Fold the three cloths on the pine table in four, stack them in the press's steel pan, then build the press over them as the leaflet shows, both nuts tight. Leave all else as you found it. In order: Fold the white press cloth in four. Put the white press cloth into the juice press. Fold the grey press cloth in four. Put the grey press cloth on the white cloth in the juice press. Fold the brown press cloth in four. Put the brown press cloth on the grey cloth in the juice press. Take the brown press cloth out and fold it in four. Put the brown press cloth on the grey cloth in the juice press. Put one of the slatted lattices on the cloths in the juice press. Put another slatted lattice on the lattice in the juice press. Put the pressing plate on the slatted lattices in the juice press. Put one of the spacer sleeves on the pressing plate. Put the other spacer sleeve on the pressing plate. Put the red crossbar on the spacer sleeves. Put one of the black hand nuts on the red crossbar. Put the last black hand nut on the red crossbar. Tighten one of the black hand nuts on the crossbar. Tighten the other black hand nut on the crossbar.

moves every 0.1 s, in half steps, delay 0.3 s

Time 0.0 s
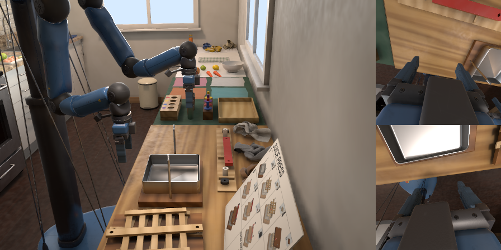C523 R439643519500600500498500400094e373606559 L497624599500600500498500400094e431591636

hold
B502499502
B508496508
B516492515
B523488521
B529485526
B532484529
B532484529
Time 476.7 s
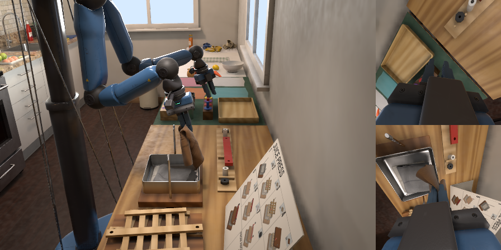C523 R497622520528596499596472498006e412596547 L526637663534594499417529452023e427593654

R484520501500500508500
R487522501500500508500
R490524501500500508500
R493524501501500507500
R494524500500500506500
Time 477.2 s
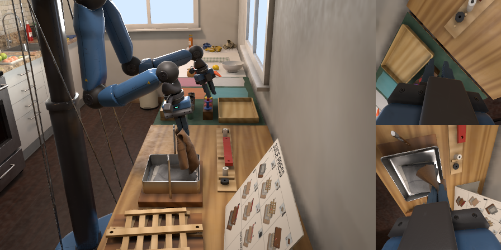C523 R494626520522598500598478497006e411596548 L526637664534594499417529452023e427593654

R494526500500500506500
R496524501500500506500
R497520500
R499514499500500503500
R499512499
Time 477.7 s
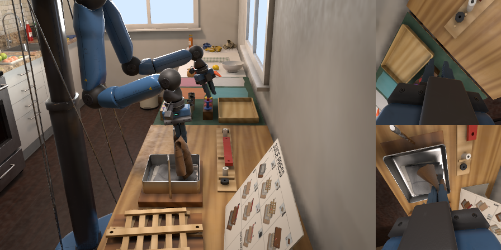C523 R491634520515599500599485497006e411596548 L526637663534594499417529452023e427593654

R500506500
hold
hold
hold
hold
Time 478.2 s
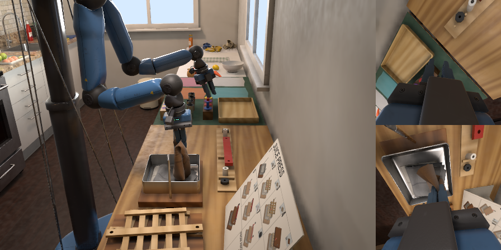C523 R491637520513599500599487497006e411596548 L526637663534594499417529452023e427593654

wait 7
R506494500
R511488500500500497500
R517488500500500494500
R521490499500500494500
R524496499499500496500
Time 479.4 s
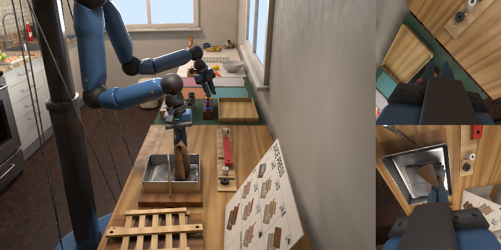C523 R492636520513599500599487497006e411596548 L526637664534594499417529452023e427593654

R524504499
R513514499501500501500
R497522500501500504500
R484520501500500508500
R473514501500500511500
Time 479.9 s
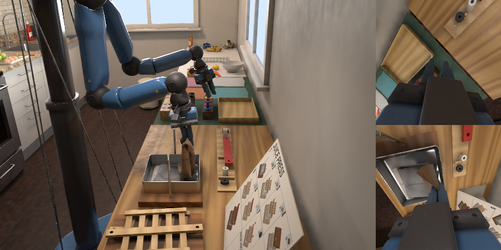C523 R498636520516599500599484497006e415596546 L526637664534594499417529452023e427593654

R465512501500500511500
R462512501500500511500
R460512502497500511500
R460516502496500513500
R462520501497500514500
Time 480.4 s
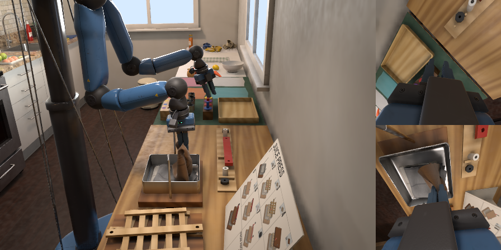C523 R491641520507600500600493497006e413596547 L526637664534594499417529452023e427593654

R465520501497500514500
R467524501497500514500
R470528501497500511500
R470528501498500510500
R473528501500500511500
